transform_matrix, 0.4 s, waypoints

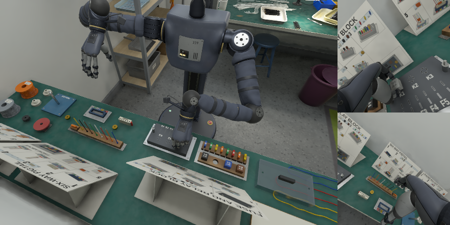R 438 -289 326, 0 0 -100, 100 0 0, 96, tips 15 -12 123, 21 106 124, 4 106 125, -13 107 122, -28 104 102. L 530 86 67, 3 0 -100, -100 1 -3, 11, tips 15 -28 124, 16 -64 125, 7 -45 63, -10 -43 56, -22 -42 51. Base. Camera 905 204 796, -57 -24 -79, -37 93 -2
right matrix: 0.000 1.000 0.000 0.438 1.000 0.000 0.000 -0.289 0.000 0.000 -1.000 0.326; gripper: 0.096; thumb: 0.015 -0.012 0.123; index: 0.021 0.106 0.124; middle: 0.004 0.106 0.125; ring: -0.013 0.107 0.122; little: -0.028 0.104 0.102
left matrix: -0.005 -1.000 0.026 0.530 -1.000 0.005 0.002 0.086 -0.002 -0.026 -1.000 0.067; gripper: 0.011; thumb: 0.015 -0.028 0.124; index: 0.016 -0.064 0.125; middle: 0.007 -0.045 0.063; ring: -0.010 -0.043 0.056; little: -0.022 -0.042 0.051
base: 0.000 0.000 0.000

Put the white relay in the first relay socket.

right matrix: 0.000 1.000 -0.001 0.439 1.000 0.000 0.000 -0.289 0.000 -0.001 -1.000 0.326
left matrix: -0.006 -1.000 0.021 0.530 -1.000 0.006 0.005 0.087 -0.005 -0.021 -1.000 0.054; gripper: 0.000; thumb: 0.019 -0.064 0.107; index: 0.022 -0.027 0.106; little: -0.021 -0.042 0.051
